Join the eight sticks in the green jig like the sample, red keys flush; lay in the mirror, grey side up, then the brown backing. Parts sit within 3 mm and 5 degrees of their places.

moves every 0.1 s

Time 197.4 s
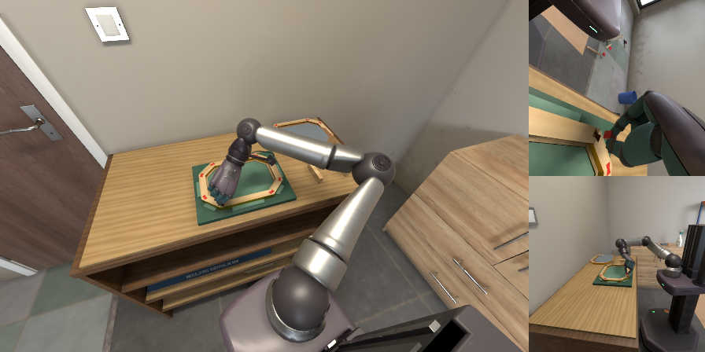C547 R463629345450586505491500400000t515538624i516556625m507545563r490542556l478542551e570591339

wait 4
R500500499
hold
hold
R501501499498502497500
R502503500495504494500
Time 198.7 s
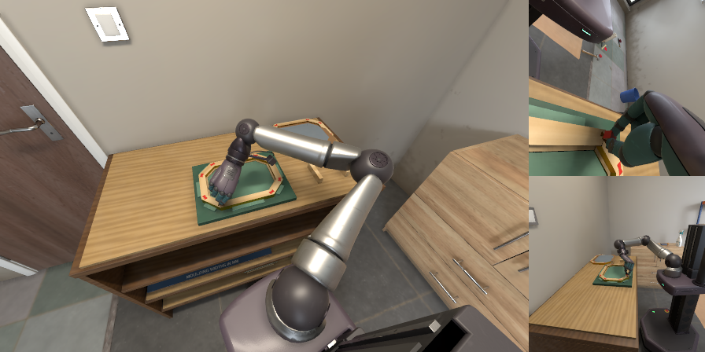C547 R465631346458591501484494402000t515538624i516556625m507545563r490542556l478542551e568589340

R500504499
R500503499
R500502499
hold
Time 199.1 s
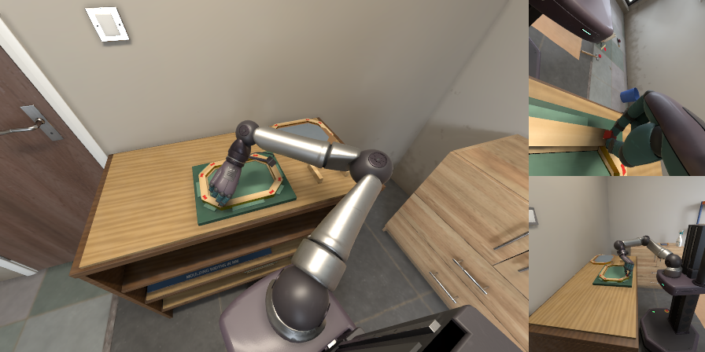C547 R465633345459591501483493402000t515538624i516556625m507545563r490542556l478542551e568590340

hold
R501500500
R500500499502500500500
R500501499504500499500e501500499
R500502497505500499500e501498498
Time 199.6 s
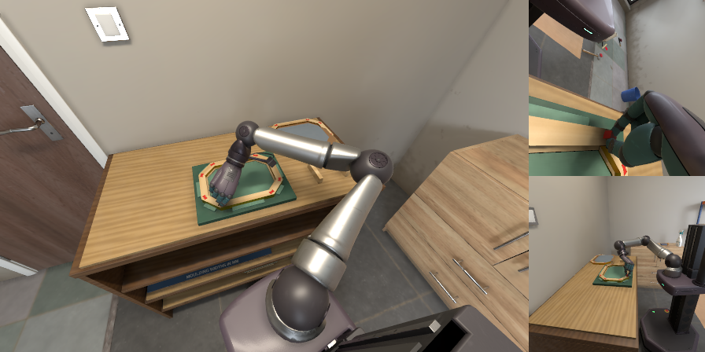C547 R465633345459591502483495402000t515538624i516556625m507545563r490542556l478542551e568589339

R500503497505500499500
R500502498504500500500
hold
hold
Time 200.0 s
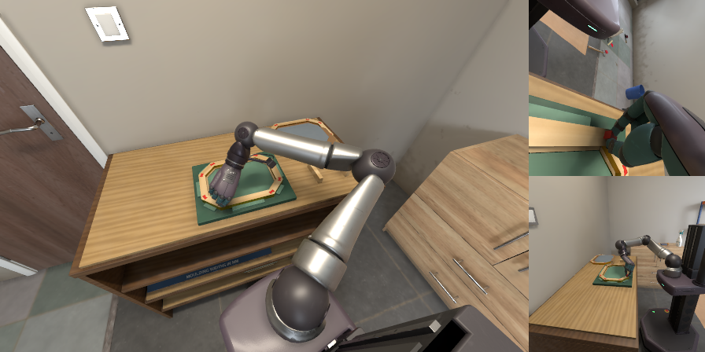C547 R465634345459591507483500401000t515538624i516555625m507545563r490542556l478542551e569588339

hold
R499498500496500500500
R498496500493500500500
R498495500493500501500
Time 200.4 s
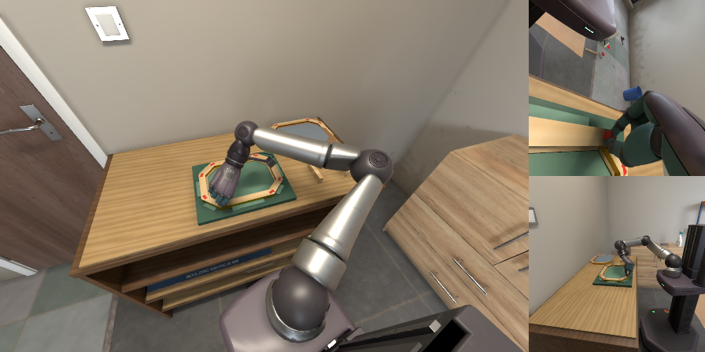C547 R464633345459591502483495401000t515538624i516555625m507545563r490542556l478542551e568589339

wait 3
R500499499
hold
hold
R500500499500499501500
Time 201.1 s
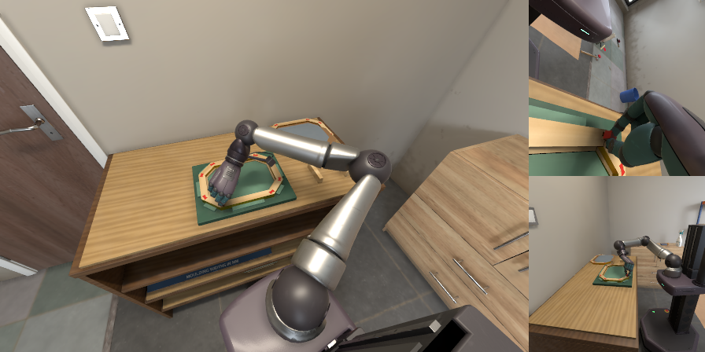C547 R464632345458591500483493402000t515538624i516555625m507545563r490542556l478542551e568590340

R501501499501499502500
R501502500501499502500
hold
hold
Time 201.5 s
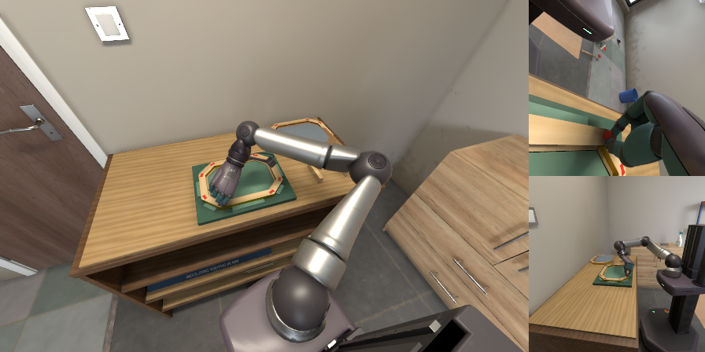C547 R464633345457590501485493401000t515538624i516555625m507545563r490542556l478542551e568591340

hold
R500500499502500500500
R500501498504500500500
R500502498505500500500t503513495r499501500
R500503498505500500500
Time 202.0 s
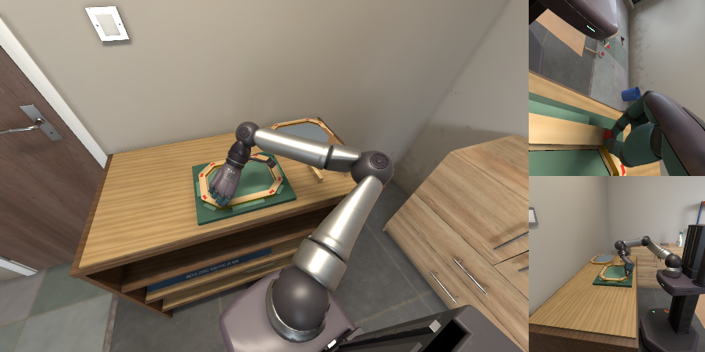C547 R464633345457590504485498401000t516538624i516555625m507545563r490543556l478542551e569590339

R500502498504500500500
hold
hold
hold
R499498500496500500500
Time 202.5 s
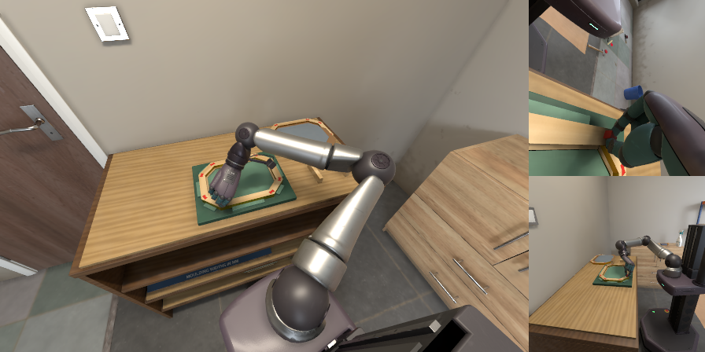C547 R464634345457590507485500401000t516538624i516555625m507545563r490543556l478542551e569590339

R498496500493500500500
R498496500493500500500
R499496499
hold
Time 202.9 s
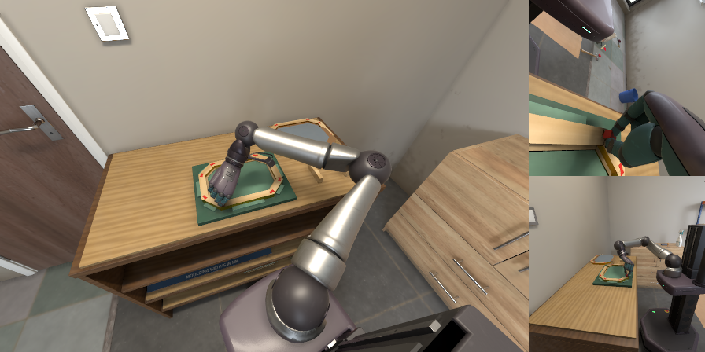C547 R463632345457590501485493401000t516538624i516555625m507545563r490543556l478542551e568591340

hold
hold
R500502498503495504500
R500504497506490506500
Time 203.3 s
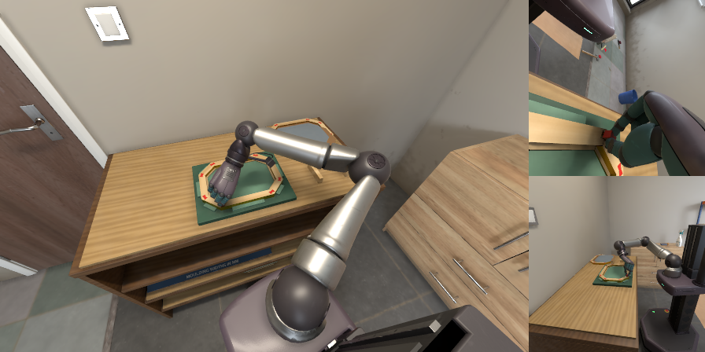C547 R463633345455589501488494401000t516538624i516555625m507545563r490543556l478542551e568591340

R500504497505491506500
R500502498503495503500
R500501499
hold
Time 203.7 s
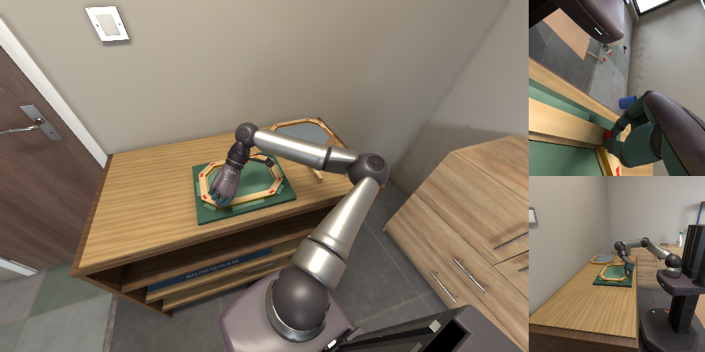C547 R463634345451587501495498400000t516538624i516555625m507545563r490543556l478542551e568594341

R500501500501500500500
hold
R500501499502500500500t501513496
hold
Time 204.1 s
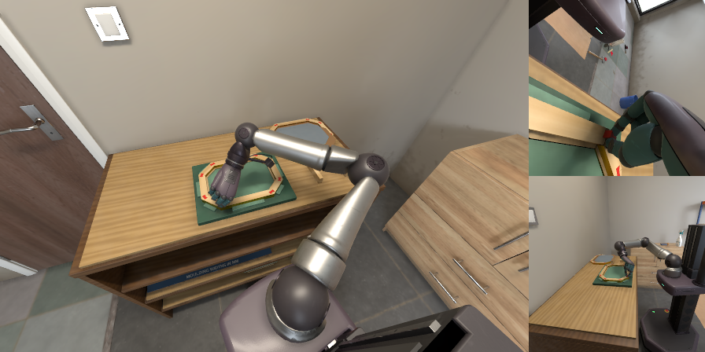C547 R463634345451587502495499400000t516538624i516555625m507545563r490543556l478542551e568594341

hold
hold
R500499499499500500500
R499497499498500500500
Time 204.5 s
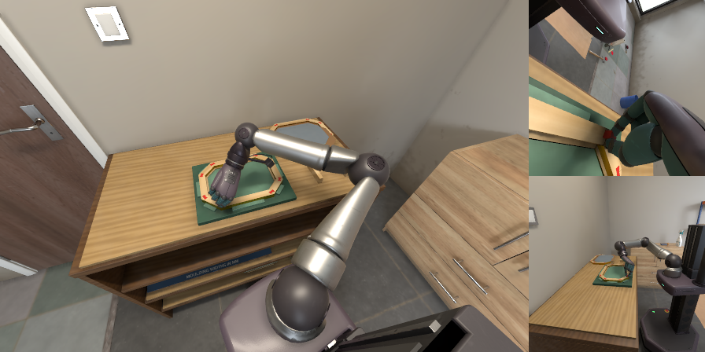C547 R463634345451587502495499400000t516538624i516555625m507545563r490543556l478542551e568593341

R499496499t502511496i502489496
R500496499
hold
Rt501512496i502488496
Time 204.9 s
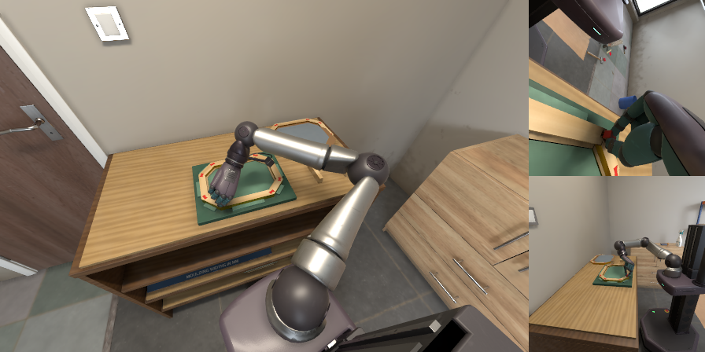C547 R463633345451587501495498400000t516538624i516556625m507545563r490543556l478542551e568593341

hold
hold
Rt501513496i502487495
hold
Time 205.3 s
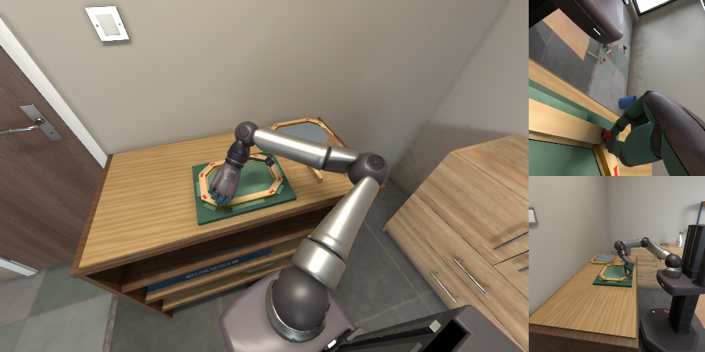C547 R463633345451587501495498400000t516538624i516556625m507545563r490543556l478542551e568593341

R500501499501501501500
R501502499502501502500
R501503499502501502500
R501502499
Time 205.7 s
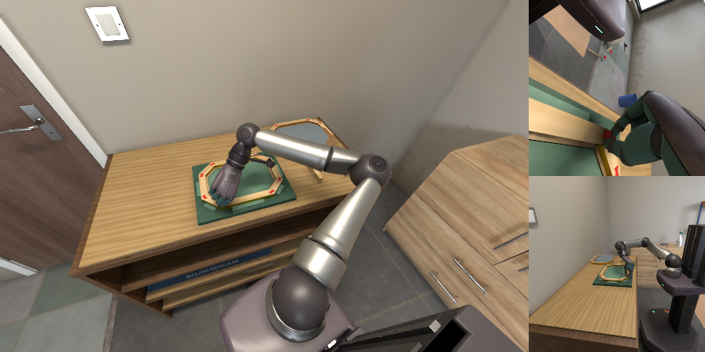C547 R463633345449586503494499400000t516538624i516556625m507545563r490543556l478542551e569594340

R500502499
hold
hold
Rt501510496i502490496
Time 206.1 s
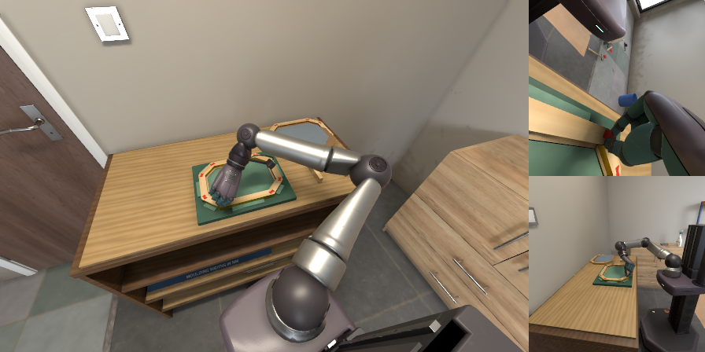C547 R463634345449586503493500400000t515538624i516556625m507545563r490543556l478542551e569594340

Rt500503499i500497499
Rt500499500i500501500
Rt500497500i499503500
Rt500496500i499505500
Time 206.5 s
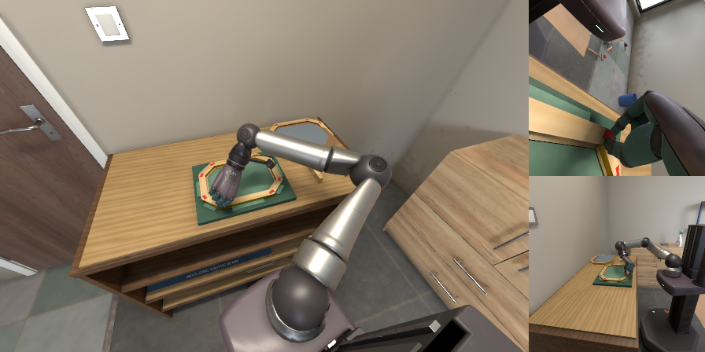C547 R463634345449586503493500400000t515536624i516558625m507545563r490543556l478542551e569594340

hold
Ri500502500
Rt500498500m500500502r500499502l500499501
Rm500499505l500499504
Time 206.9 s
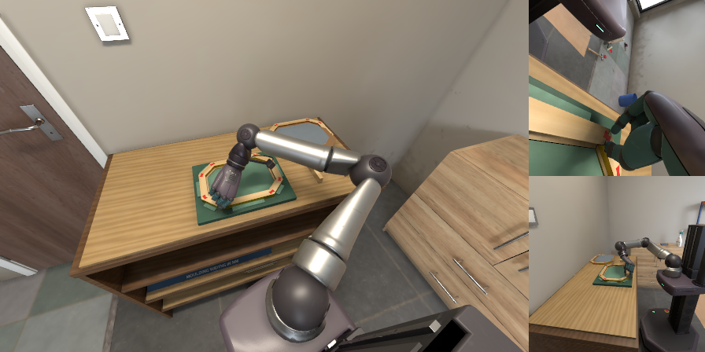C547 R463634345449586503493500400004t515533624i516561625m507545564r490542557l478541551e569594340

R500498499m500499504r500498506l501498506
Rm499499507r500499504
Rm499500505l500500502
Ri500501500r500500502l500500502
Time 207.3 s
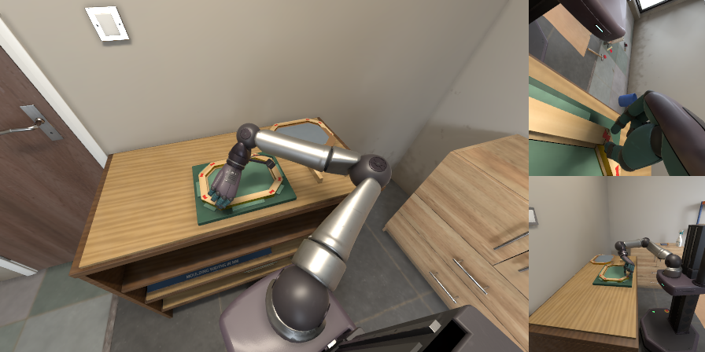C547 R463634345449586503493500400004t515533624i516561625m506543571r490541562l478540556e569594340

Rm500500502
Rm500500502r500500502l501499503
Rm500500502r500500502l501500502
Rt500499500m500500502r500500502
hold
Rr500499501
hold
R501498499
R501495499501500500500
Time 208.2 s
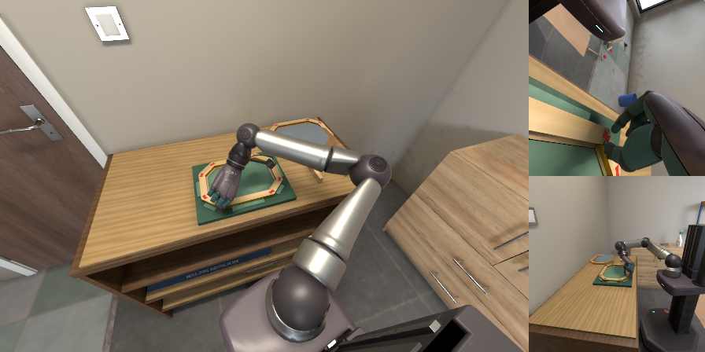C547 R463633345449586503494500400005t515532624i516562625m506543574r490540566l479539560e569594340

R501491500
R501490503503500500500
R501491506505500500500
R502495508506500500500
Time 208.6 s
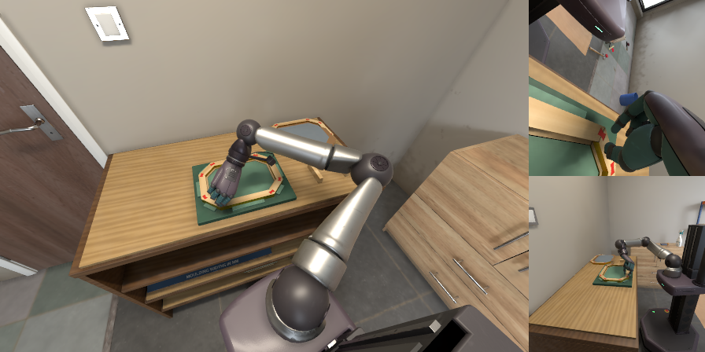C547 R463631346449586506494503400005t515532624i516562625m506543574r490540566l479539560e569592340

R502499508505500500500
R501504505
R501508502
R500510499501500500500
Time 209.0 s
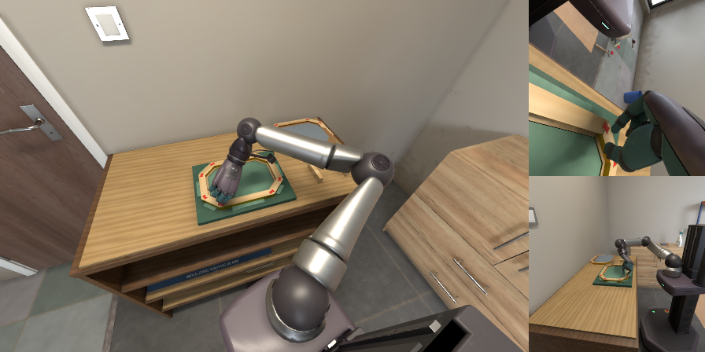C547 R464631349449586509494507400005t515532624i516562625m506543574r490540566l479539560e569592339

R500510499
hold
R501501499
R501491499500501499500
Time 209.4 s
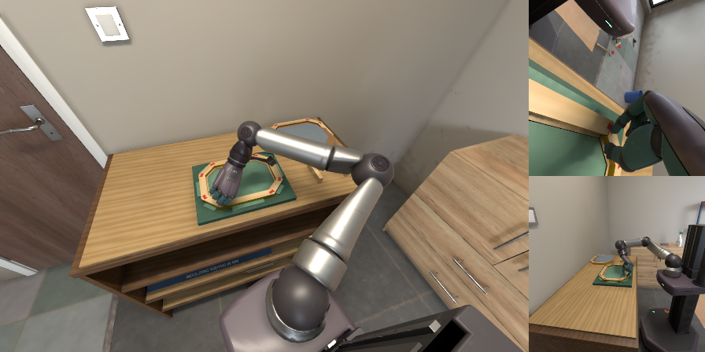C547 R464633349449585510494507400005t515532624i516561625m506543574r490540566l479539560e570592340

R502480500500504499500i500501500
R507475503501516498500
R514478508502530496500
R520487511503542495500
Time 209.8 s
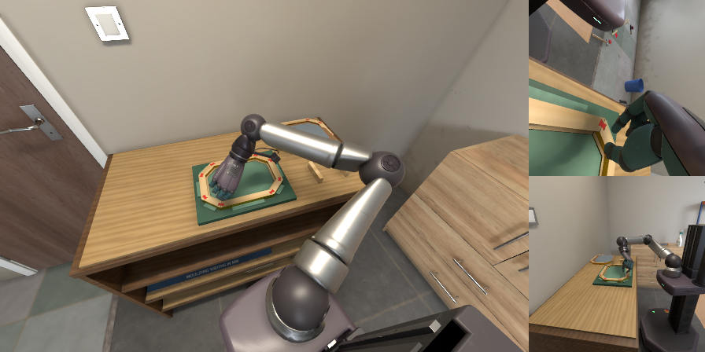C547 R466627350454587519477509403006t515532624i516562625m506543574r490540566l479539560e573586333

R523494514503549494500e526458443
R524498516503552493500e517452439
R523499517502553493500
R523500518501553493500
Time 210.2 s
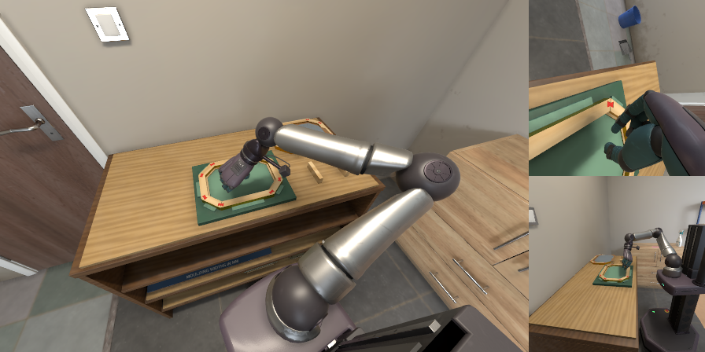C547 R475626357481589542426516435006t515532624i516562625m506543574r490540566l479539560e580569313

R523500519500554493500
R523500520498554493500
R523501521497553493500
R524501522496553494500
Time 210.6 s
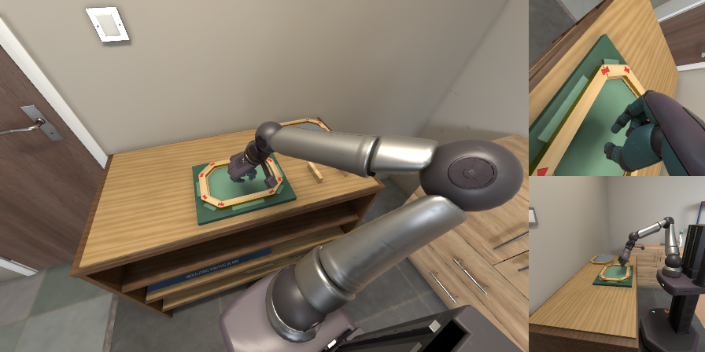C547 R485626365518589541403523493006t515532624i516562625m506543574r490540566l479539560e566546294

R524501523496553495500
R524500523495553495500
R524499524494552496500
R525498525494552497500
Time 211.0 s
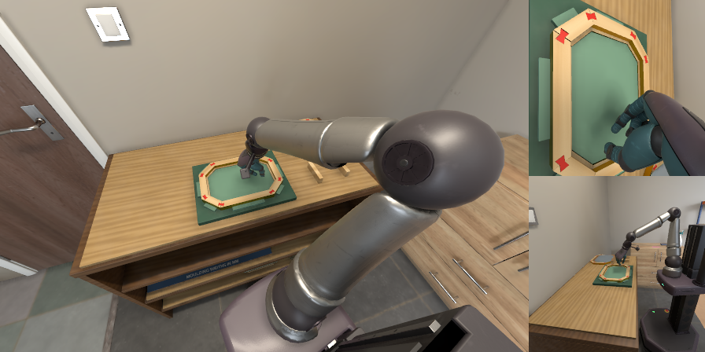C547 R495627372543589513419531550006t515532624i516562625m506543574r490540566l479539560e539533287

R528498525494553499500e480501526
R529499525493553500500e496507535
R531501524493554500500e503511540
R531501524492554501500
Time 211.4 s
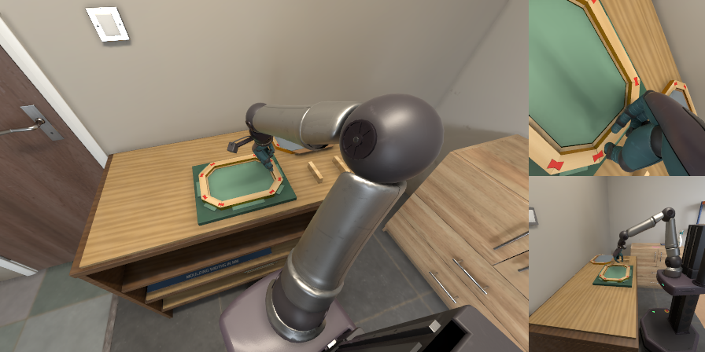C547 R505626379540589478466537586006t515532624i516562625m506543574r490540566l479539560e535534297

R532502524493554502500
R532501523493553504500
R533501522494553505500
R533501520495553506500e509516528
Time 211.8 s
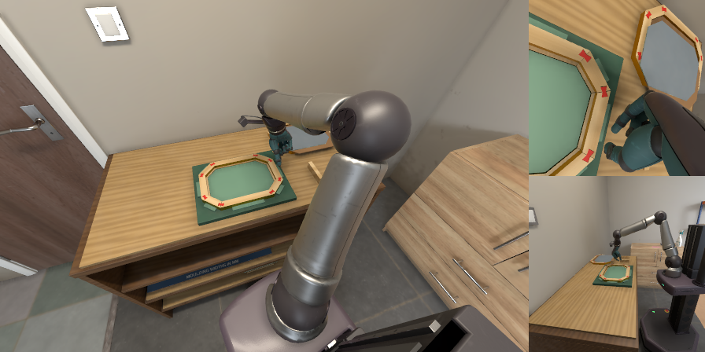C547 R515626387511587452523545586006t515532624i516562625m506543574r490540566l479539560e536539309

R533501519496553506500e511516525
R534501518497553507500
R534501518498553507500
R533501517499553508500
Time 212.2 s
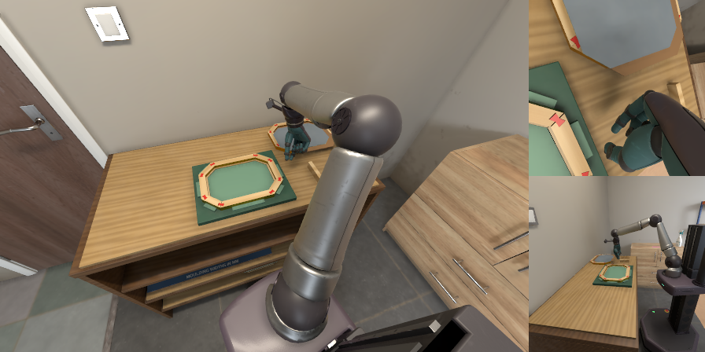C547 R525627394471584454566552554006t515532624i516562625m506543574r490540566l479539560e540544317

R532500516501553507500
R531500515502554507500e512506504
R531500514503554507500e512504500
R530501514504553507500e511502497
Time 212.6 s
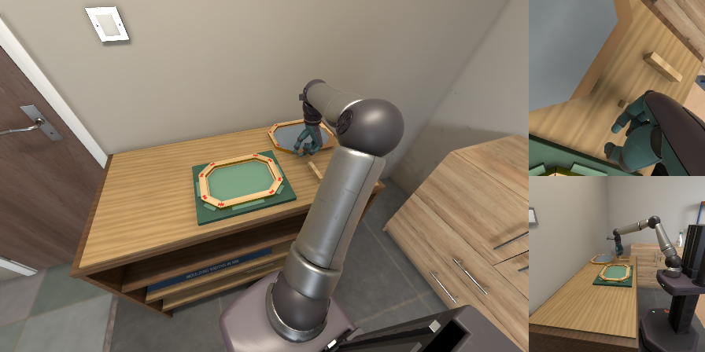C547 R535627401442580485581559504006t515532624i516562625m506543574r490540566l479539560e543547319

R529501514505553506500e506499495
R527500514506553505500e502497493
R526500513507554504500e499495492
R525500513507554503500e496494492
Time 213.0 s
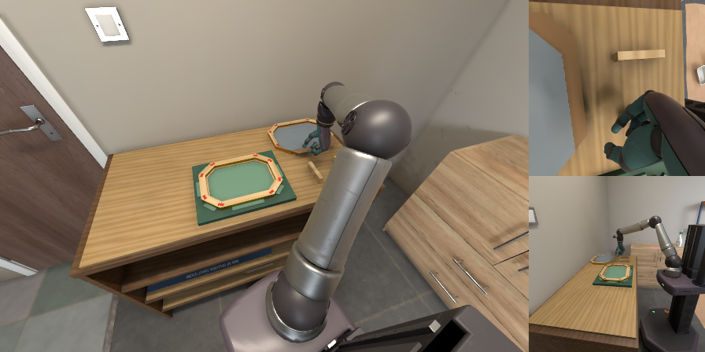C547 R544627408442576530564565459006t515532624i516562625m506543574r490540566l479539560e545546317

R524500513508553502500e493494495
R521501513507548501500
R517504511506540501500
R511508508504528501500
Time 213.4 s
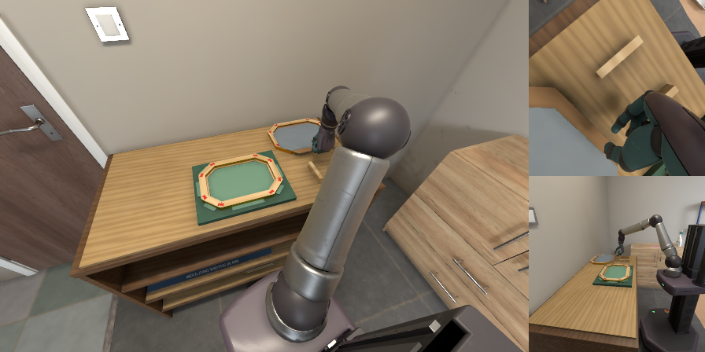C547 R553628415469571564530571436006t515532624i516562625m506543574r490540566l479539560e542544316

R506514504502516500500
R503512500501507500500
R501507499
hold
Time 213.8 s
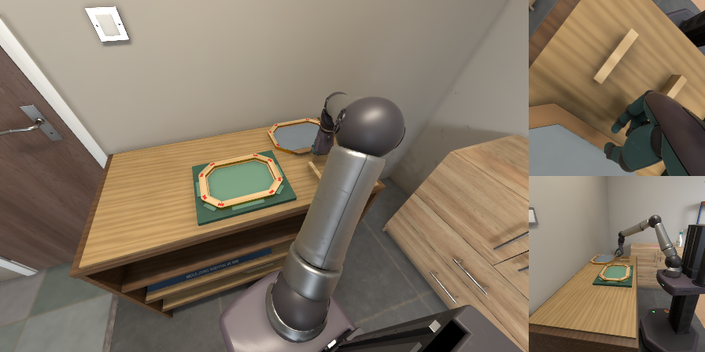C547 R555632416478569569521572434006t515532624i516562625m506543574r490540566l479539560e541545317

hold
hold
R499502500
R499506501
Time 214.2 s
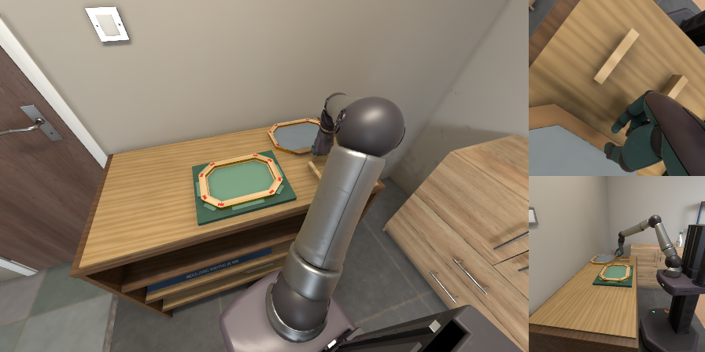C547 R555633416478569569521572434006t515532624i516562625m506543574r490540566l479539560e541545317

R499510503
R499514504
R498516506500500499500
R497515508
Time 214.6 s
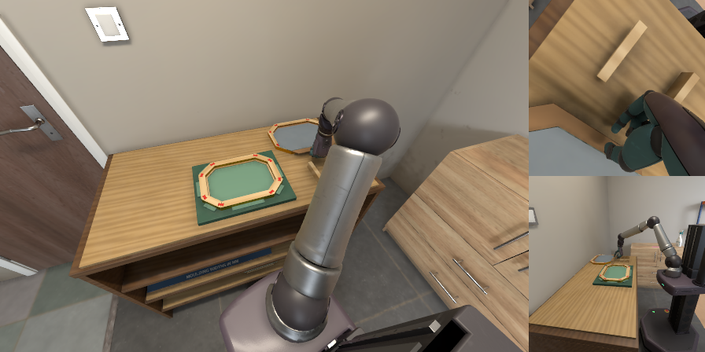C547 R555638418478569569521572434006t515532624i516562625m506543574r490540566l479539560e542547320

R496511510
R495505512500500500500
R496501510
R497500507
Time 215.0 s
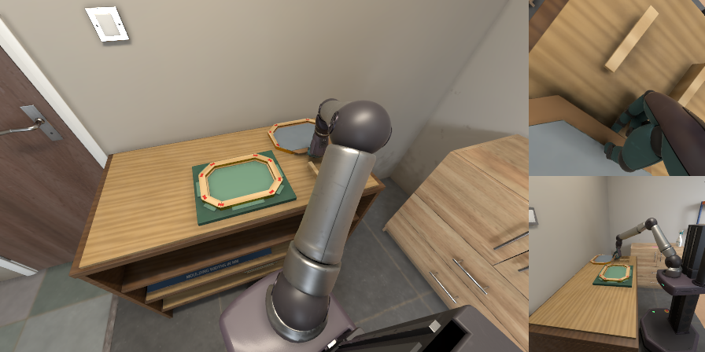C547 R553640422478569569521572434006t515532624i516562625m506543574r490540566l479539560e541550324

hold
R499499501
R500499500
hold
hold
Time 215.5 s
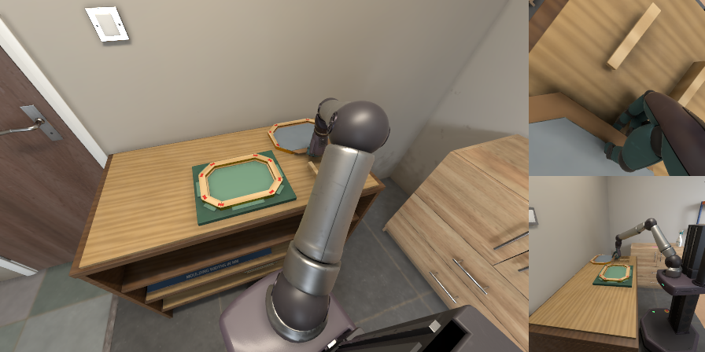C547 R553640423478569569521572434006t515532624i516562625m506543574r490540566l479539560e541550325

Rt500504500i500496500
hold
Rt500504500i500496500
Rt500502499i500498499
Rt501509497i502490497m500500498r500500499l500500499
Rt502518494i503482493m500500497r500500497l500500497
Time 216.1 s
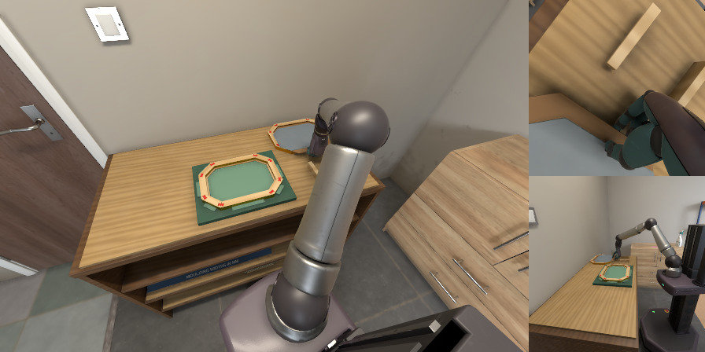C547 R553640423478569569521572434000t515536624i516559625m506543574r490540566l479539559e541550325

Rt502523491i504477490m500500497l501500497
Ri504479490m500500497r500500497
R500500498t503523490i504478490m500500497r500500497l501501498
R501496495m500500497l500500498
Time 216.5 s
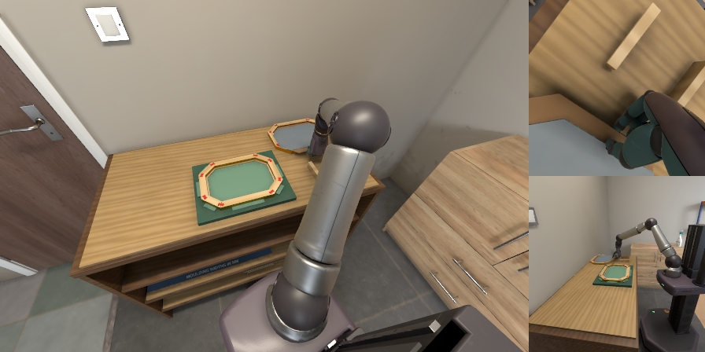C547 R553640423478569569521573435000t515537623i516556624m506544570r490540562l479540556e541550325

R502491491m500500497r500500497l500500498e502495492
R506491481m500500497r500501497l500500498
R509493472
R512497464t503521491m500500497r500501498l500501498
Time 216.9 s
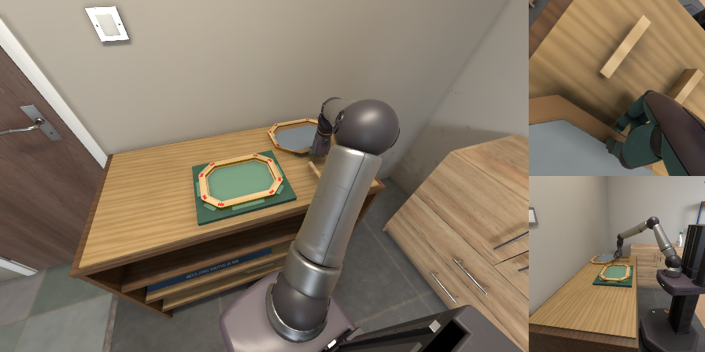C547 R555637418478569569521573434000t515538623i516554624m506544566r490541559l479540554e542547320

R513498460
R514499458
R515499457499499500500i504481491m500501498r500501499l500501499
R515500457
